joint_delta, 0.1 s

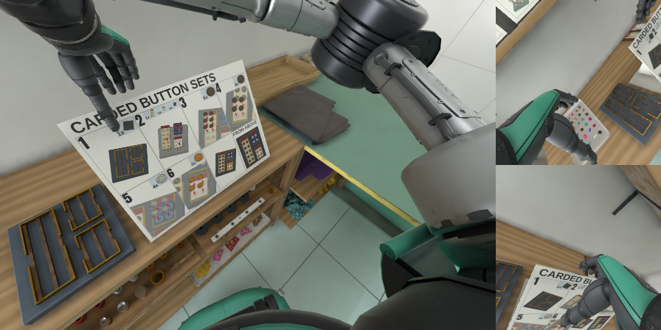R joints 106 15 -79 100 -116 97 -100, 483 66 287, 0 0 -100, 100 0 0, 96, tips 15 -9 124, 21 102 125, 4 103 125, -12 104 122, -28 102 104. L joints -29 69 79 132 89 -97 22, 334 395 322, 0 0 -100, -100 0 0, 96, tips 15 12 123, 21 -106 124, 4 -106 125, -13 -107 122, -28 -104 102. Torso joints 242. Base. Head -22 44. Camera 130 -30 489, 57 -27 -77, -37 -93 5

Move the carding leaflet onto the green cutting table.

R501520511474522484437480t500512500i500488500m500488500r500488500l500494503 L500501500500500500501500
